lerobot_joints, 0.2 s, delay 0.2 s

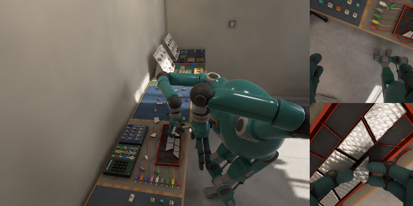R joints 123 41 -77 114 99 -87 -111, 384 17 28, -2 -1 -100, -85 -52 2, 20, tips 0 -20 130, 12 17 130, -12 17 130. L joints 51 135 0 104 -44 99 -66, 368 378 266, 0 0 -100, 0 -100 0, 126, tips 0 75 145, 12 -74 147, -12 -74 147. Torso joints 348. Base. Camera 535 865 786, -4 -85 -52, -99 9 -8
{"right_j1.pos": 123.3, "right_j2.pos": 40.7, "right_j3.pos": -77.4, "right_j4.pos": 113.9, "right_j5.pos": 98.7, "right_j6.pos": -86.8, "right_j7.pos": -111.2, "right_grip.pos": 16, "right_thumb_x.pos": 0.0, "right_thumb_y.pos": -20.2, "right_thumb_z.pos": 129.5, "right_index_x.pos": 11.5, "right_index_y.pos": 17.1, "right_index_z.pos": 130.2, "right_middle_x.pos": -11.5, "right_middle_y.pos": 16.9, "right_middle_z.pos": 130.4, "left_j1.pos": 50.7, "left_j2.pos": 134.8, "left_j3.pos": 0.1, "left_j4.pos": 104.0, "left_j5.pos": -44.0, "left_j6.pos": 99.5, "left_j7.pos": -65.7, "left_grip.pos": 100, "left_thumb_x.pos": 0.0, "left_thumb_y.pos": 75.1, "left_thumb_z.pos": 145.4, "left_index_x.pos": 11.5, "left_index_y.pos": -74.1, "left_index_z.pos": 146.5, "left_middle_x.pos": -11.5, "left_middle_y.pos": -74.1, "left_middle_z.pos": 146.5, "t1.pos": 348.3, "forward.pos": 0.0, "left.pos": 0.0, "turn_left.pos": 0.0}

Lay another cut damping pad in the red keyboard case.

{"right_j1.pos": 122.2, "right_j2.pos": 40.3, "right_j3.pos": -78.1, "right_j4.pos": 114.3, "right_j5.pos": 97.2, "right_j6.pos": -86.0, "right_j7.pos": -110.8, "right_grip.pos": 13, "right_thumb_x.pos": 0.0, "right_thumb_y.pos": -19.2, "right_thumb_z.pos": 129.5, "right_index_x.pos": 11.5, "right_index_y.pos": 16.1, "right_index_z.pos": 130.2, "right_middle_x.pos": -11.5, "right_middle_y.pos": 15.9, "right_middle_z.pos": 130.4, "left_j1.pos": 50.7, "left_j2.pos": 134.8, "left_j3.pos": 0.1, "left_j4.pos": 104.0, "left_j5.pos": -44.0, "left_j6.pos": 99.5, "left_j7.pos": -65.7, "left_grip.pos": 100, "left_thumb_x.pos": 0.0, "left_thumb_y.pos": 75.1, "left_thumb_z.pos": 145.4, "left_index_x.pos": 11.5, "left_index_y.pos": -74.1, "left_index_z.pos": 146.5, "left_middle_x.pos": -11.5, "left_middle_y.pos": -74.1, "left_middle_z.pos": 146.5, "t1.pos": 348.2, "forward.pos": 0.0, "left.pos": 0.0, "turn_left.pos": 0.0}
